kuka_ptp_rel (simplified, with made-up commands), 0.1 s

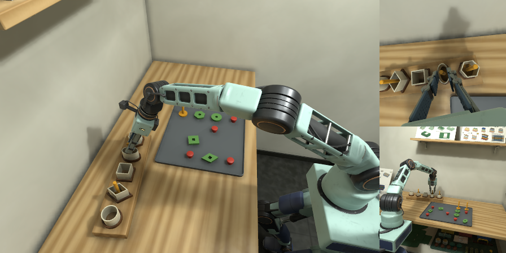R joints -12 54 -36 64 -130 -51 -44, 779 -44 933, 44 10 -89, 21 -98 -1, 27. Torso joints 302. Base. Camera 454 461 1606, 13 -69 -71, -98 -20 1

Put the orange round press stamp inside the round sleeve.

PTP_REL {A1 -0.43, A2 -1.90, A3 -0.07, A4 2.82, A5 -0.01, A6 0.61, A7 -1.27}
